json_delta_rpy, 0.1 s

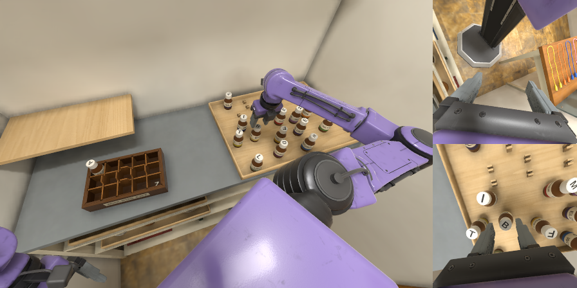R 320 -499 119, 15 -9 -98, -48 -88 0, 46. L 239 200 165, -50 1 -86, -54 77 32, 94. Base. Head -44 55. Camera 102 -50 640, 41 -40 -82, -69 -72 0

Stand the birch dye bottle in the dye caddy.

{"right": {"position": {"x": 0.1, "y": -0.1, "z": -8.8}}}
